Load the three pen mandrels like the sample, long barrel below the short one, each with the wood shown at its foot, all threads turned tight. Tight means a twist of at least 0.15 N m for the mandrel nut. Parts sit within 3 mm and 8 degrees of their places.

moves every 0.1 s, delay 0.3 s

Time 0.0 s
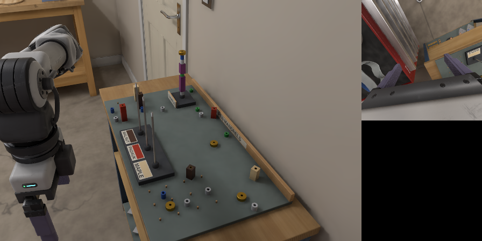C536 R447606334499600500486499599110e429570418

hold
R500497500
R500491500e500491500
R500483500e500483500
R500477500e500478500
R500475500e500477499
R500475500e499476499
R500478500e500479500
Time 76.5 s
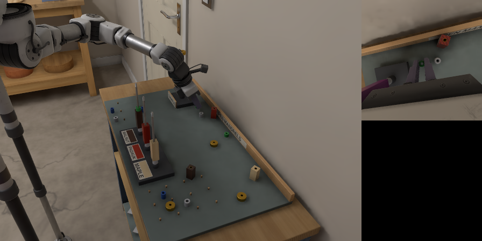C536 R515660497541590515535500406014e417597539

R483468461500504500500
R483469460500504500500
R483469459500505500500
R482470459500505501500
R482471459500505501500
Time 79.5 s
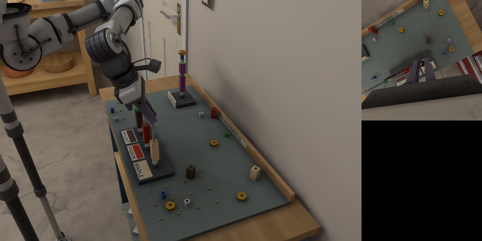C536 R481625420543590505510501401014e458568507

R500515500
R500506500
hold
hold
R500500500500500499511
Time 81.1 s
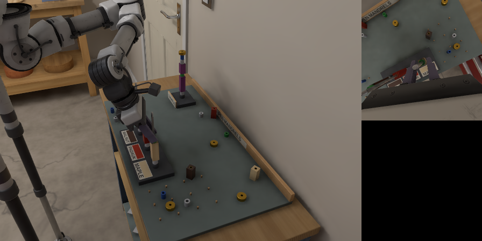C536 R480635420543590505510500400025e459573507

R493450506500512500500
R507461515500513500500
R523477523500514500500e475513530
R534501527500515501500e477529530
R538520526500516500500
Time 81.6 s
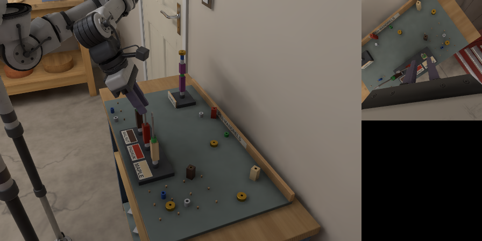C536 R476610423544590496491500400025e450563515

R539531523500516500500
R537534521500516500500
R536536520500516499500
R535537520500516499500
R535537520501516500500
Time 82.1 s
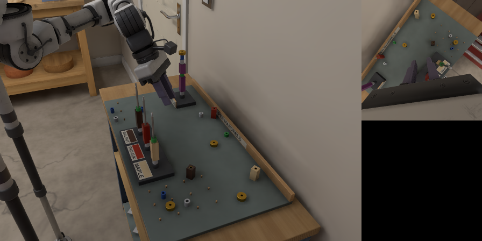C536 R496619435539590483463499407025e439580528

R535537519501516500500
R535537519500516499500
R535537519500515499500
R535537519500514500500
R535536519500514500500
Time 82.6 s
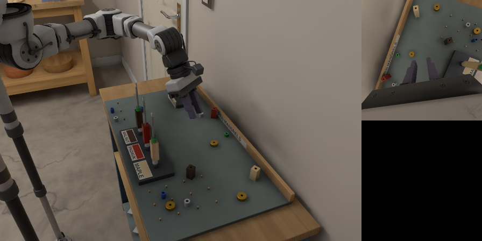C536 R515639445533590472437499422025e436594530

R534532520500512499500
R532528519500510499500
R527520516501507500500
R522513514
R513506508500501499500
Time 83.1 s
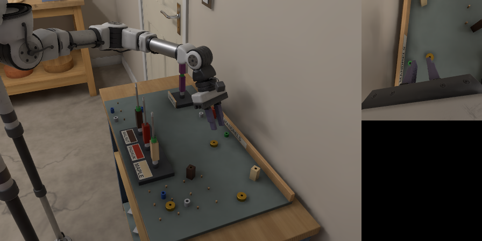C536 R532656454526590465422498438025e440602525

hold
hold
hold
R500507501
R500514501
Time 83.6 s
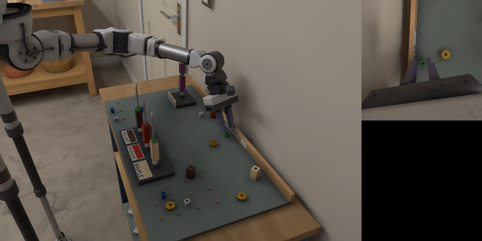C536 R539661459524590464418499442025e444605521

R499515500
R499518500
R501508499501500501500
R500501500
hold
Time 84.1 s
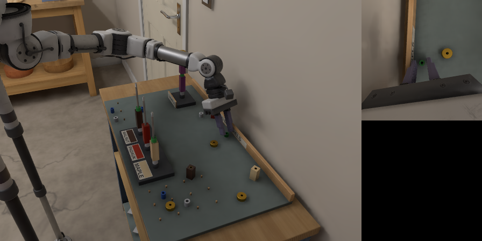C536 R539666459525590464419499442025e444606521

hold
R500500500500500500475
hold
hold
hold
hold
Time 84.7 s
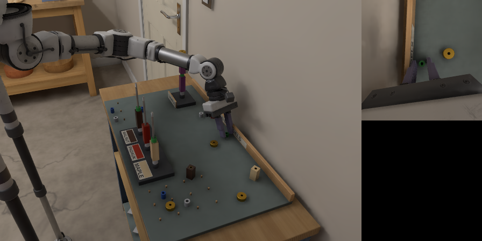C536 R539667459524590465419499442025e444607520

hold
R500499500
R500493500
R499486500
R493477498500501500500
R485470495500504500500e494491508
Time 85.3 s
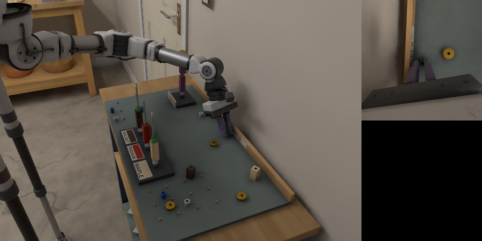C536 R539667459524590465419499442014e444607520

R477466492500510500500
R472466491500516500500
R471467491499519501500
R472470491499519501500
R473472491500519500500
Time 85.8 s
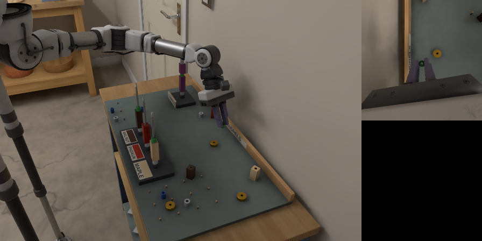C536 R532652457521590463413500450014e441601525

R473475491500519500500
R474476491500519501500
R474477491500519501500
R474477491500519500500
R473478492500519500500
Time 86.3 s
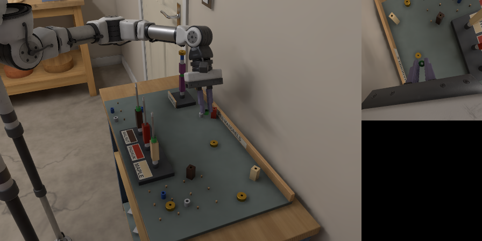C536 R517636452507590457401500483014e439595528

R473478492500519501500
R472479491500519501500
R472479490500518500500
R470479490500518500500
R468480490500519501500
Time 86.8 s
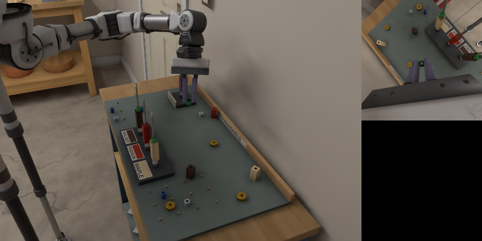C536 R504625448493590457401499515014e439591528

R466481489500519501500
R464484488500518501500
R463486488500516500500
R466492490499512500500
R473497492499507501500
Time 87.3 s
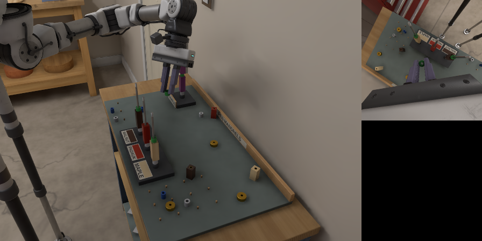C536 R485613443477590463414499551014e440586528

R485500496
R496500499
R500500500500500500500
hold
hold
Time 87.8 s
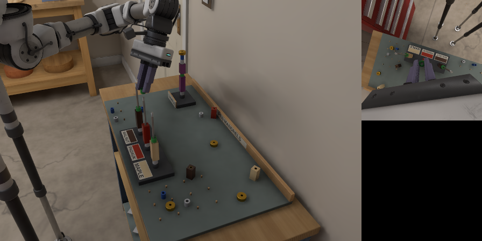C536 R472610439472590466423499563014e439586528

R501504499
R501508498501500500500
R500510499
R500511500
R500516500
R500523500
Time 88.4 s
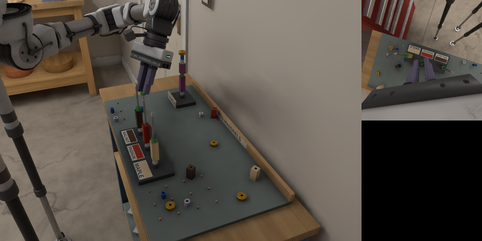C536 R472612438471590467423499564014e439587528

R500530500
R500535500
R500536500
R500535500
R500526500
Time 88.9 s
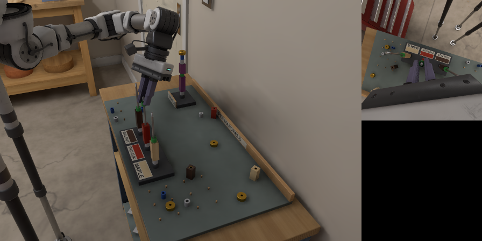C536 R472622438471590467423499564014e438593529

R500515500
R500506500
hold
hold
hold
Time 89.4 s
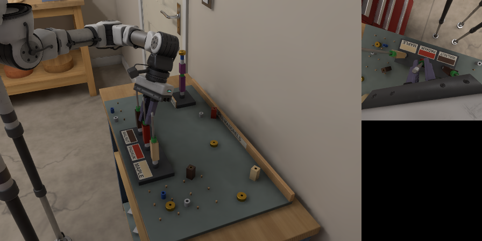C536 R472638438471590467423499564014e435601529

R500500500500500500515
hold
hold
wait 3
R504498504
R511495511
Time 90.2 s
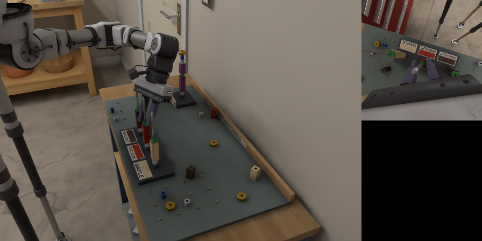C536 R472638438471590467423499564029e435601529

R520495520501497499500
R528499527504494497500
R534504532506491495500
R538509535508489495500
R541513536509488495500
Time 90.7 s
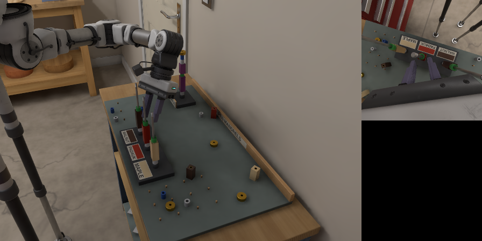C536 R478637444473591467421499561029e434599530

R542515535510487495500
R541516535511487494500
R541517535511487495500
R541517535511486496500
R541517534511487496500
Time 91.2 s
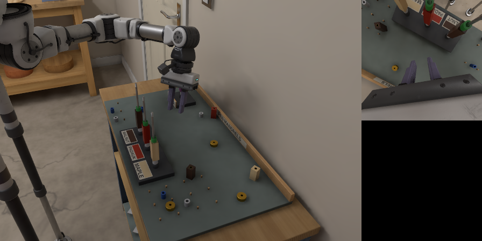C536 R497642461486596476411498545029e435595531

R540516533510488496500
R537515531508490497500e517501487
R532512526507492498500e516501487
R525509521505495499500e513500489
R517505514e509501492
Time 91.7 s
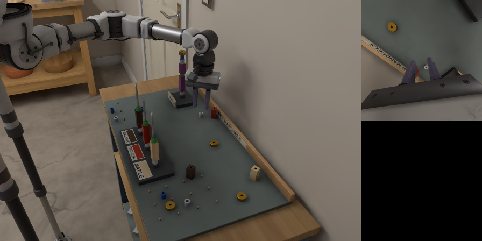C536 R521652481498600495402499521029e443592525

R508502506501499499500
hold
hold
hold
R500508500
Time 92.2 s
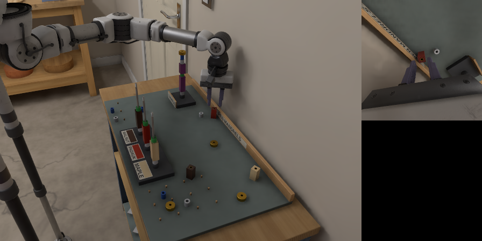C536 R530655489499600500401499514029e447592521

R500515500
R499515500
R500509500
hold
R500501500
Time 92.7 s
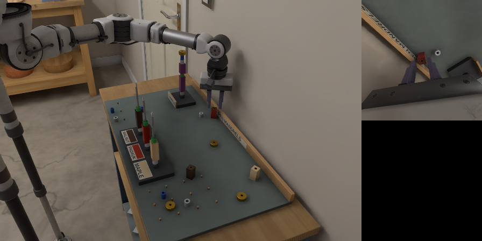C536 R530658488499600500401499514029e447594521

hold
hold
R500500500500500500471
hold
hold
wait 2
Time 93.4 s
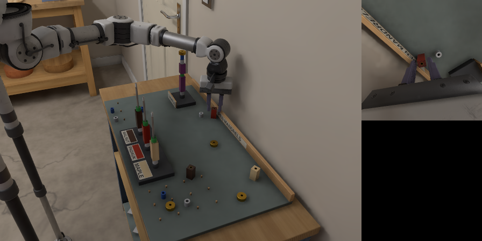C536 R530661488499600500401499514024e447595521

hold
R500499500
R500493500
R499485499
R493477494500499500500
R487470488500498500500
R479465482500496501500
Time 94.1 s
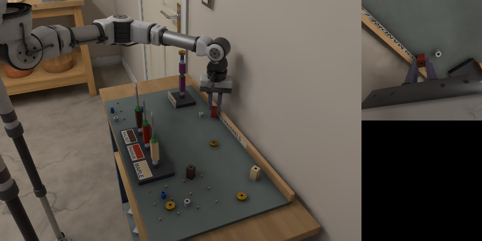C536 R530659488499600500401499514019e447594521

R474462477499493501500
R471462474499492500500
R469463473500491500500
R468465472500490501500
R468466472499490501500
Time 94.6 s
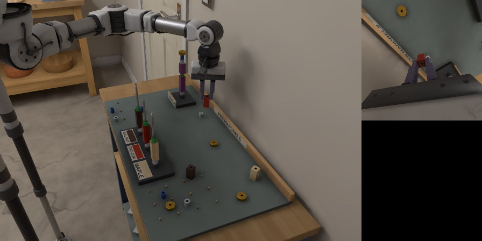C536 R519639479500600500400500505019e442585526

R467467471499490501500
R466467470500489501500
R466468470500489501500e497474498
R466470469499490500500e495467497
R464472468499490500500e495468496
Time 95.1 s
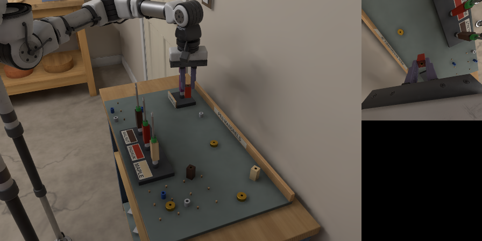C536 R503622465499600500401499488019e439577528

R463474468500490501500e499475494
R465479468500492501500
R467484470499493501500
R472491475499495500500
R478497481
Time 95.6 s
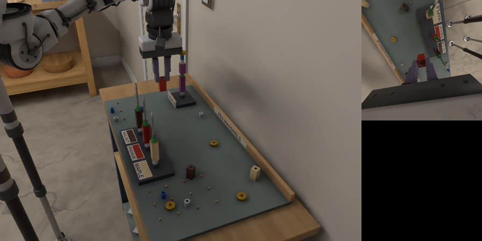C536 R484607449499600501405500470019e437562526

R488500489
R496500496500499501500
hold
hold
R501505500
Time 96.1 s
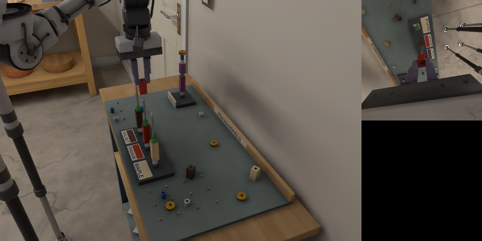C536 R472604439499600500407499464019e439556522

R501509500500501500500
R501511500
R500511500
R500515500
R500519500
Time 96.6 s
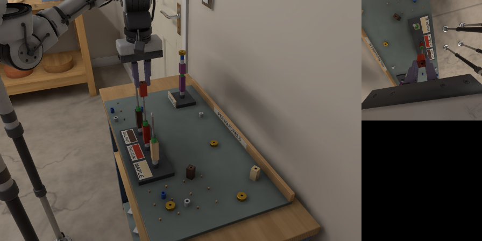C536 R472606439499600500406499465019e439557522

R500525500
R500529500
R500531500
R501530500
R501523500
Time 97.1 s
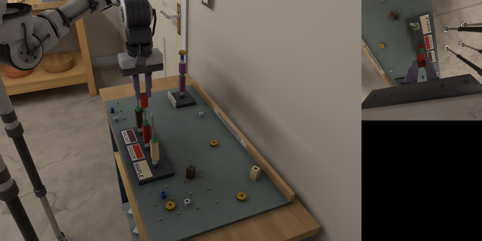C536 R472619439499600500406499465019e441562523

R500514500
R500506500
hold
hold
R500500500500500500517
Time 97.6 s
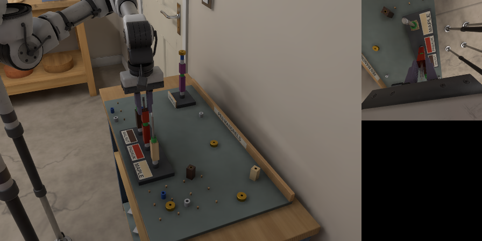C536 R472629439499600500406499465019e442566524

hold
hold
hold
hold
hold
R501494500
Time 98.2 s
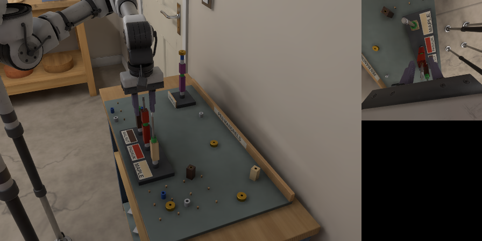C536 R472629439499600500406499465036e442567524

R501484500
R502473499500501500500
R505465498500504500500
R512461496500508500500
R522461493500512500500
R532473489500514500500
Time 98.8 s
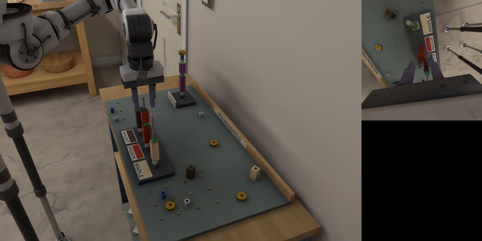C536 R473621439499600500406499466036e441562523

R541491485500515500500
R546507484500515500500
R545518485500516500500
R543525486500516499500
R541529486500517499500
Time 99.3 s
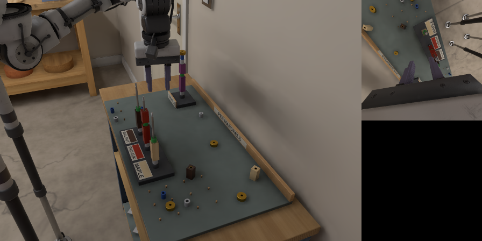C536 R489607433499600500401499489036e451560512

R540532486500517499500
R539533486500517499500
R539534487500517499500
R538535487500517499500
R538535487500517499500
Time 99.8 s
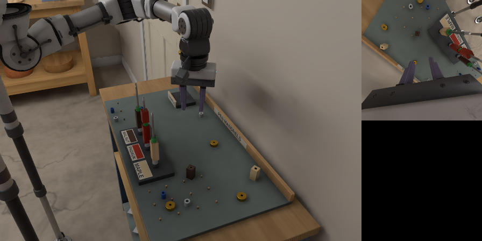C536 R509620426498600500401499517036e461568502

R538535487500516499500
R538535488500515499500
R538534488500515499500
R537532487500514499500
R536528487500512499500
